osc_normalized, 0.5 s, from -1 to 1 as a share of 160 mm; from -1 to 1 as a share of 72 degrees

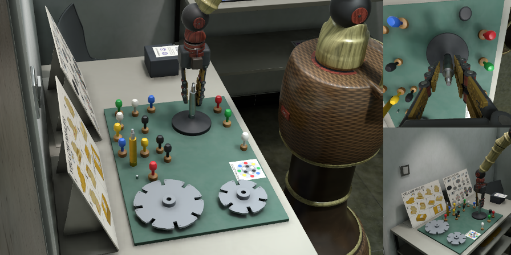R 536 -24 122, -1 0 -100, -100 8 1, 31. Base. Camera 1055 1434 1146, -27 -76 -60, -95 31 4

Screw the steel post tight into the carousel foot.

[-0.003, 0.001, -0.002, 0.011, 0.001, 0.812, 0.72, 0.000, 0.000, 0.000]
